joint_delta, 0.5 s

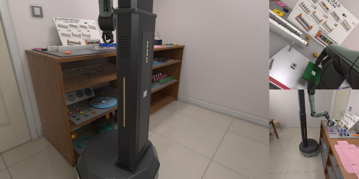R joints 69 5 105 27 -85 -45, 350 -401 950, 0 1 -100, 94 -34 0, 32, tips 20 21 132, 21 91 132, 8 54 76, -14 52 67. Torso joints 785. Base. Camera -483 756 1045, 41 -84 -35, -89 -45 2

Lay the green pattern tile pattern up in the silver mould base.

R499499483502514489485t500512497i502489496m500500500r500500500 B500500500
